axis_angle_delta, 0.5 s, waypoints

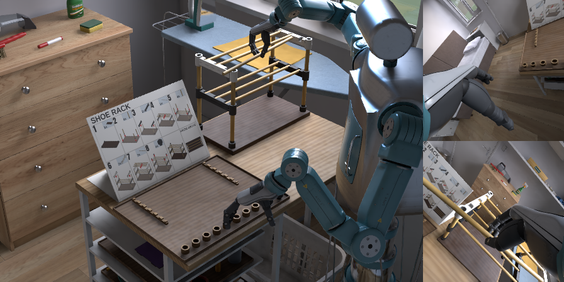R 373 -462 380, 0 1 -100, 77 -63 0, 7, tips 15 36 124, 23 57 125, 6 58 125. L 443 311 234, 0 0 -100, -100 0 0, 96, tips 15 12 123, 21 -106 124, 4 -106 125. Base. Camera 556 1741 1362, -1 -85 -52, -100 1 0

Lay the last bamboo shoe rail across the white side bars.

right position: -3.0 -10.1 0.3; rotation: -0.07 0.02 -1.00 6.7; gripper: 0.0; thumb: 0.1 1.5 -0.5; index: -0.1 -0.8 -0.2; middle: 0.0 -0.6 -0.3
left position: 0.0 0.0 0.0; rotation: 0.98 0.19 0.09 0.1
base: 0.0 0.0 0.0
